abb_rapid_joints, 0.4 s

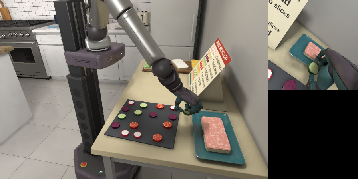R joints 42 57 25 94 45 5 -89, 599 -152 64, -1 0 -100, 98 20 -1, 20, tips 16 22 107, 17 71 107, 6 44 71, -10 41 63, -22 40 57. Torso joints 768. Base. Camera 683 -800 522, -40 78 -47, 90 44 -4
MoveAbsJ [42.1,57.5,25.2,93.7,44.7,5.5,-88.5], vmax, fine, tool0;
g_MoveTo 20.1;
Set_thumb [16.3,22.2,106.6];
Set_index [16.8,71.1,107.4];
Set_middle [6.1,43.6,70.6];
Set_ring [-10.2,40.7,62.8];
Set_little [-21.6,39.9,56.7];
Set_torso [767.6];
Set_base [0.0,0.0,0.0];

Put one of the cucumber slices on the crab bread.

MoveAbsJ [22.9,62.8,10.2,76.4,47.4,13.8,-77.2], vmax, fine, tool0;
g_MoveTo 18.2;
Set_thumb [16.5,22.5,106.2];
Set_index [16.7,69.9,107.3];
Set_middle [6.1,43.6,71.6];
Set_ring [-10.1,40.6,64.3];
Set_little [-20.6,39.9,57.6];
Set_torso [766.7];
Set_base [-0.1,-0.2,0.0];
